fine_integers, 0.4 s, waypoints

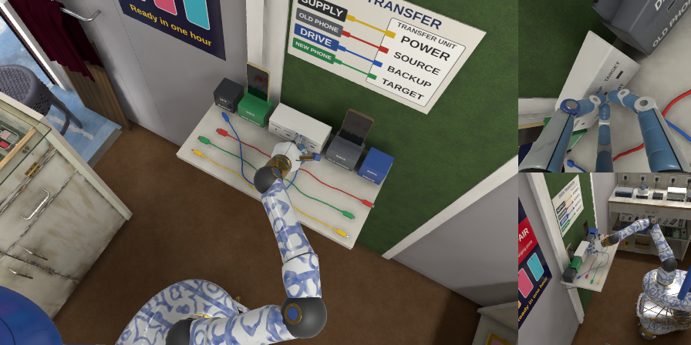R 685 4 48, 82 2 -57, -57 -2 -82, 7, tips 0 -6 146, 13 7 147, -12 6 147. Base. Camera 127 -157 1089, 37 19 -91, 48 -88 1
68512,444,4758,-16615,16148,-8525,693,0,-615,14642,1299,724,14681,-1175,640,14671,0,0,0

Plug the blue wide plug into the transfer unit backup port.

68074,405,4790,-16614,16150,-8524,3164,0,-2635,14638,1999,1124,14681,-1975,1140,14671,6,8,0
